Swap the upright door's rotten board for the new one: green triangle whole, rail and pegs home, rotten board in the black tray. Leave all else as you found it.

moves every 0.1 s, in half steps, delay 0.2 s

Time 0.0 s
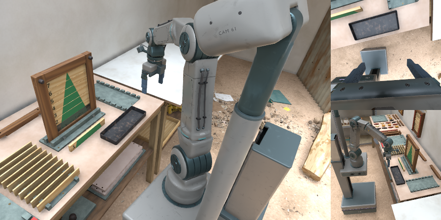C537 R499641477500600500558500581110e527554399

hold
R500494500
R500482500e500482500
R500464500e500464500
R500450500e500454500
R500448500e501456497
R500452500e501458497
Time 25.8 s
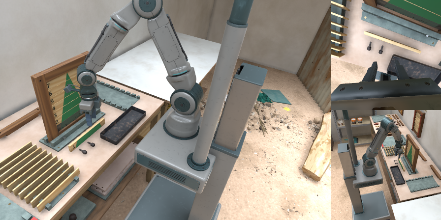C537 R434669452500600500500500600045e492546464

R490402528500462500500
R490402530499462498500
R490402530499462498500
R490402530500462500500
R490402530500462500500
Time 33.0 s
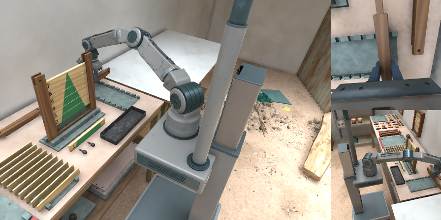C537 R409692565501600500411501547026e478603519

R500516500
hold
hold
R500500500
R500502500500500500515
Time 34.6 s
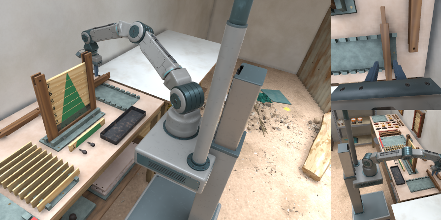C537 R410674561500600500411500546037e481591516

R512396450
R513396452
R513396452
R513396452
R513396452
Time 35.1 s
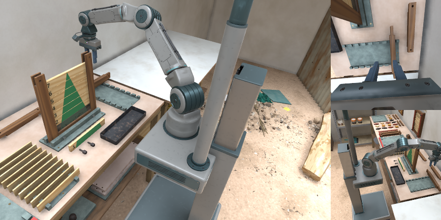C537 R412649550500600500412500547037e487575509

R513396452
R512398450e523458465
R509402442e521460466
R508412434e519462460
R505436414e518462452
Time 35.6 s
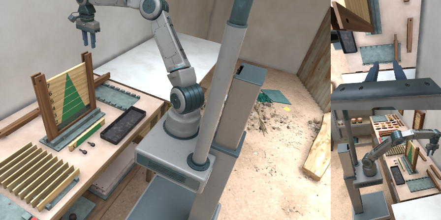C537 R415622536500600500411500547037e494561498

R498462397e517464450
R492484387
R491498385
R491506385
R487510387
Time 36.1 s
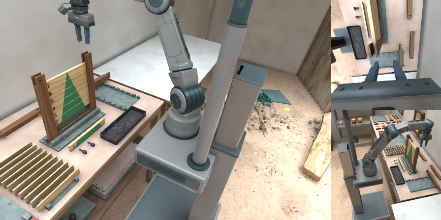C537 R415610512500600500411500547037e498551486

R478518390
R467526395
R458538400500500500500
R455548408
R466562430
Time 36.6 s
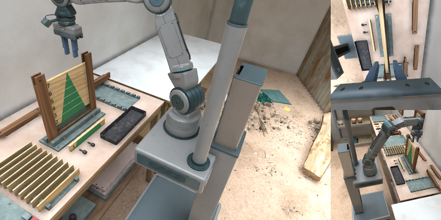C537 R409615483500600500412500547037e497547476

R478576455
R491578482
R496566495
R500538500
hold
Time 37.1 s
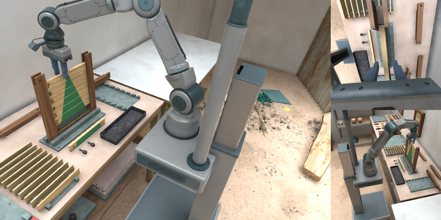C537 R402634469500600500412500547037e486552475

hold
R501500502500500500464
hold
hold
hold
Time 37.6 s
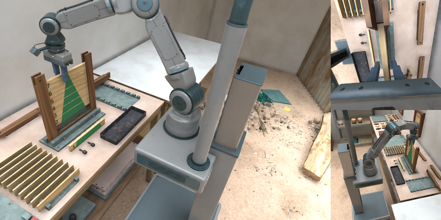C537 R402636469500600500412500547012e486553475

hold
hold
R500468500
R500436500e514492497
R500408500e517488493
R500404500e513488490
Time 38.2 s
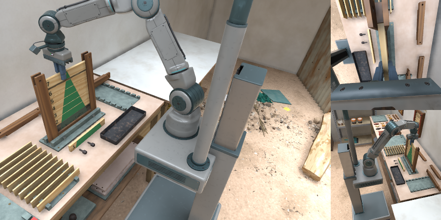C537 R402629469500600500411500546012e487552475

R499410498
R500426500
R500458500
R500486500
hold
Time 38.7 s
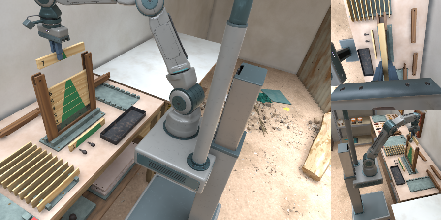C537 R402610469500600500412500547012e490550472

hold
R518500534
R533500567
R546498594
R547498602
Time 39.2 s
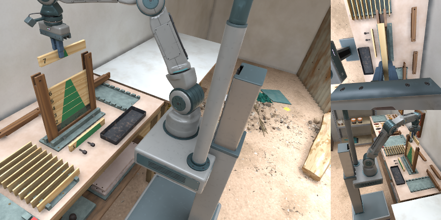C537 R405609476500600500412500547012e493548474

R543498608
R537500610
R532502614
R528502614
R528502614
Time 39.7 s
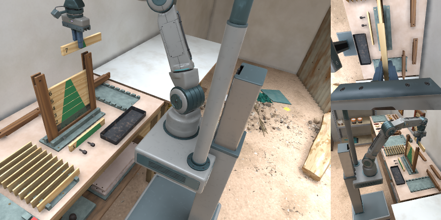C537 R415609501500600499412500547012e500547479

R528504614
R525514613e500528554
R522528610
R518550600
R512570585
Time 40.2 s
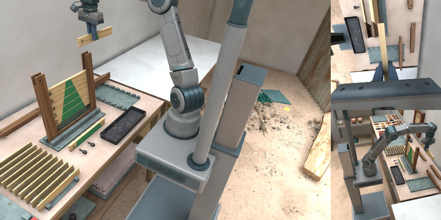C537 R423611531500600500412500547012e501552490

R504590563
R496602545
R491610525
R490614513
R488616507
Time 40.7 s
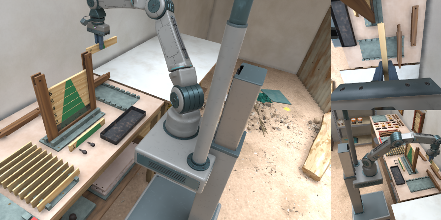C537 R425633549500600500412500547012e499561503

R488614507
R487616505
R487614505
R489616504
R491614506
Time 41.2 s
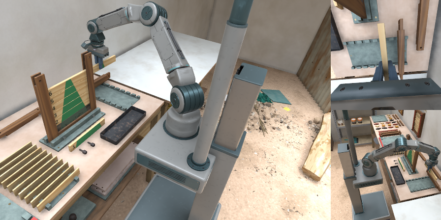C537 R421667551500600500412500547012e491574511

R493614503e475560529
R494606502
R498586501
R500560500
R500542500
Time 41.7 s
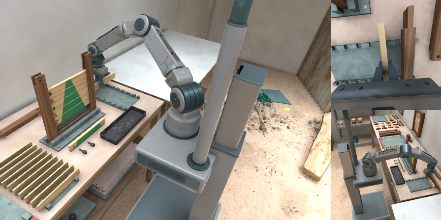C537 R420694552500600500412500547011e486587517

R500532500
R500518500
hold
hold
R500500500500500500515
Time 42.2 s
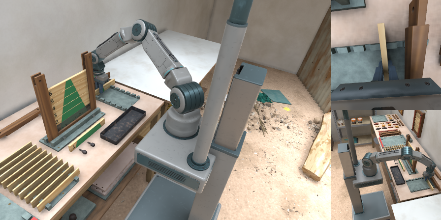C537 R420703552500600500412500547012e483593519

hold
hold
hold
R500494500
R500464500
R501428497500500500510
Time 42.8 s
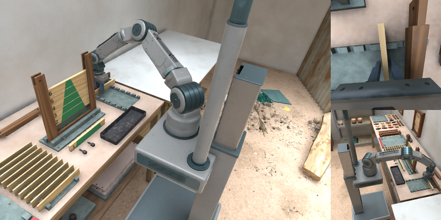C537 R420702552500600500412500547026e483593519

R502398493
R502388488
R503386480
R505388470
R505388464
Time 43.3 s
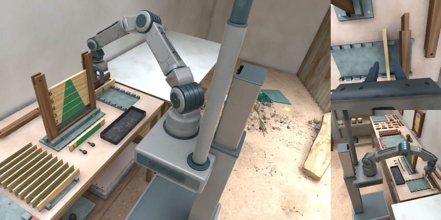C537 R420678549500600500412500547036e489578513

R505388464
R503388464
R504388466
R504388466
R506388465
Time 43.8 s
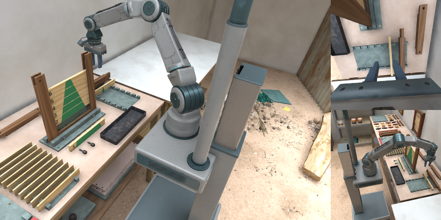C537 R421648540500600500412500547036e496562502

R506390465e522468468
R504390462
R501396454
R495408439
R488438415
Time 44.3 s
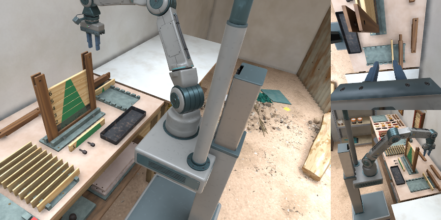C537 R422619530500600500412500547036e501553492

R479466399
R475490387
R474502386
R473514388
R468522392
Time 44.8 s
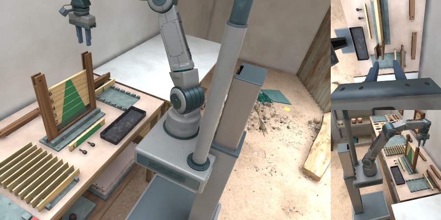C537 R417610507500600500412500547036e501548483

R465542400
R461558408
R460570417
R461576423
R471584443e457526504
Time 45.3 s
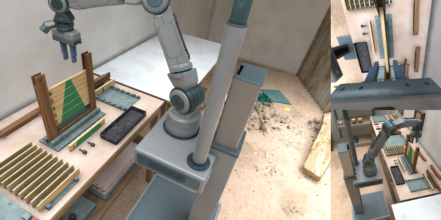C537 R406622478500600500412500547036e493549475

R482586464
R494582485
R498568494
R500540500
hold
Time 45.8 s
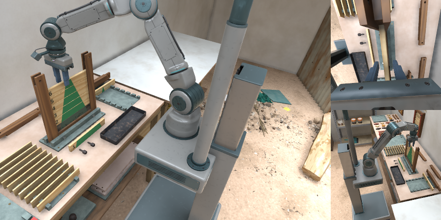C537 R402642469500600500412500547036e485554476

R501500502
R500498500500500500464
hold
R500500500
hold
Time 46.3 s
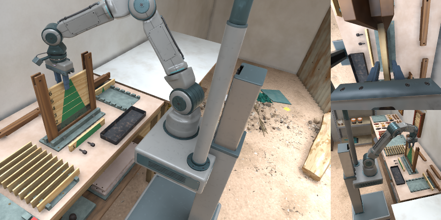C537 R402645469500600500412500547016e483555477

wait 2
R500468500
R500436500
R500416500
R500412500
R500404500
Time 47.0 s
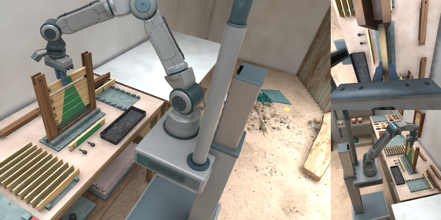C537 R402637469500600500412500547012e486553475

R500400500
R500410500
R501428502
R500458500
R500484500
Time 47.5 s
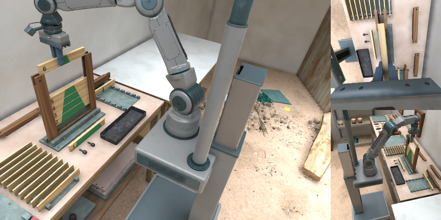C537 R402613469500600500412500547012e490550472

hold
hold
R517500532
R533500567
R546498594
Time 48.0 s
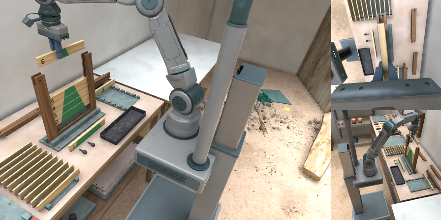C537 R402609470500600500411500546012e491549472

R547498602
R544500605e536494531
R539500609
R534502613
R530502613
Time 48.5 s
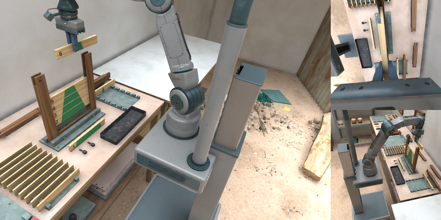C537 R414609495500600500412500547012e500547479

R530502613
R530504613
R529514611
R527528606
R525550596
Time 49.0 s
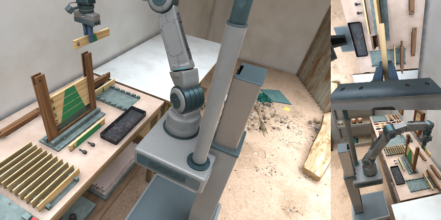C537 R421610521500600500412500547012e502550487

R522570584
R515590561
R509604539
R505612517e496526534
R502614506
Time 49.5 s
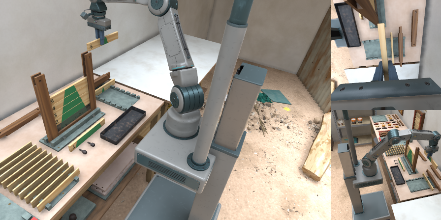C537 R428625545500600500412500547012e502557499

R500616500
R499616498
R499616498500498500500
R500614500
R500614500
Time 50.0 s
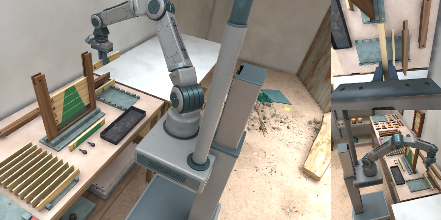C537 R428658547500600500412500547011e498566508

R500614500
R500612500
R500608500
R499584498
R500560500
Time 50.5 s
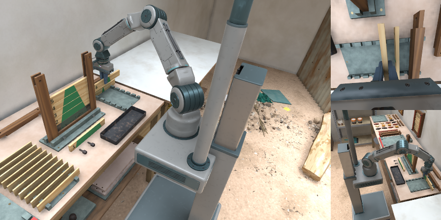C537 R429688547501600500411501546011e491580516

R500540500
R500532500
R500518500
hold
hold
